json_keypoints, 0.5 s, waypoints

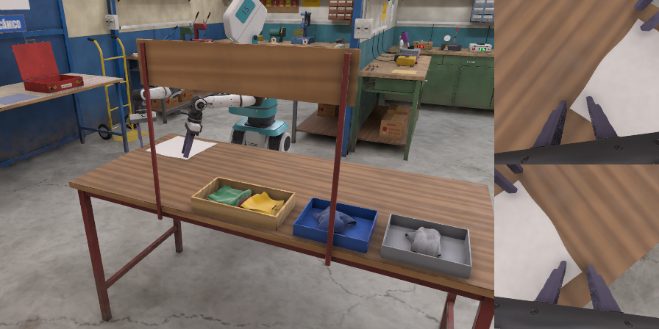R 654 -289 831, 19 25 -95, 75 -67 -2, 42. L 648 -45 831, 21 -23 -95, -68 -73 3, 41. Base. Camera 2050 1099 1523, -80 -45 -39, -49 87 0
{"right": {"points": [631.1, -318.2, 945.1, 631.0, -268.0, 831.8, 677.1, -309.2, 830.3]}, "left": {"points": [623.4, -18.3, 944.9, 627.3, -67.6, 831.4, 668.8, -23.1, 829.8]}, "base": [0.0, 0.0, 0.000]}

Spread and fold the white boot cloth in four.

{"right": {"points": [631.1, -317.2, 930.5, 631.2, -267.0, 817.1, 677.3, -308.2, 815.8]}, "left": {"points": [623.7, -19.1, 931.8, 627.9, -68.6, 818.4, 669.4, -24.1, 816.8]}, "base": [-0.2, 0.0, 0.000]}
